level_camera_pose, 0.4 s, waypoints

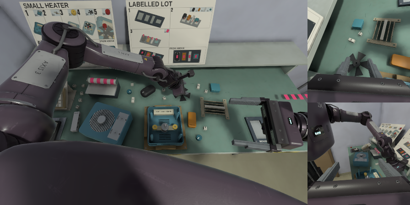R 222 340 141, -96 21 19, 19 -4 98, 110. L 169 593 435, 56 77 31, 13 28 -95, 48. Base. Camera 702, 0 86 50, 100 0 0
R556585285404521519519496598110 L542648359556577531513528405048 B500500500

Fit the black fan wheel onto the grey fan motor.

R556585285404521519519495598110 L543660367564574520529501404048
